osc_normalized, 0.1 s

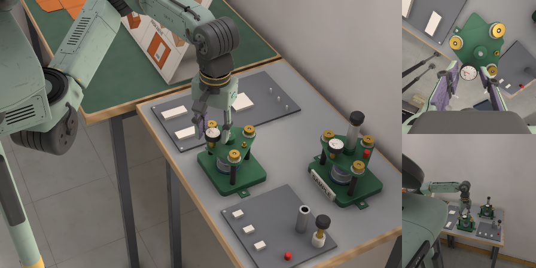R 550 -160 142, 0 0 -100, 55 -83 0, 44. Base. Camera 64 -927 1005, 37 62 -69, 86 -50 1

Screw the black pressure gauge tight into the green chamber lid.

[0.002, -0.001, -0.002, -0.001, 0.001, 0.330, 0.26, 0.000, 0.000, 0.000]
